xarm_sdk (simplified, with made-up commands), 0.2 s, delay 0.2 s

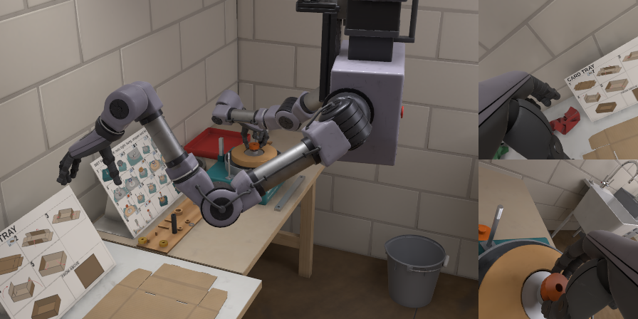R 441 -610 174, 0 0 -100, -87 -50 0, 34, tips 15 22 124, 23 71 125, 5 72 125, -12 43 56, -28 40 51. L 593 425 527, 0 0 -100, -100 0 0, 96, tips 15 12 123, 26 -105 124, 5 -106 125, -16 -106 122, -40 -102 103. Base. Camera -54 1637 1202, 22 -88 -43, -97 -23 -1
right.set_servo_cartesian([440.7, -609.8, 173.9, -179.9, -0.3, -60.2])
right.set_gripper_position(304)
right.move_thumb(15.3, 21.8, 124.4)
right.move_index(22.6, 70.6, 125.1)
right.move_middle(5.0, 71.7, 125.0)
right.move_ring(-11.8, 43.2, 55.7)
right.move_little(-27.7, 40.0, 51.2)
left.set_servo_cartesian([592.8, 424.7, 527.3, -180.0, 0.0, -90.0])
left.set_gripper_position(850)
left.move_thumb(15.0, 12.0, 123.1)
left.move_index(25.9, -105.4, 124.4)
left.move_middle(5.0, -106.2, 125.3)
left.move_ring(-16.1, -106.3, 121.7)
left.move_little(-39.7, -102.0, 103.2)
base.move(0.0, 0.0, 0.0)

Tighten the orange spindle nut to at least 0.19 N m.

right.set_servo_cartesian([440.7, -609.8, 173.9, -179.9, -0.3, -47.3])
right.set_gripper_position(318)
right.move_thumb(15.5, 20.6, 124.5)
right.move_index(22.6, 71.7, 125.1)
right.move_middle(5.0, 72.8, 125.0)
right.move_ring(-11.6, 43.3, 55.7)
right.move_little(-27.5, 40.0, 51.1)
left.set_servo_cartesian([592.7, 424.7, 527.3, -180.0, 0.0, -90.0])
base.move(-0.1, -0.1, 0.0)
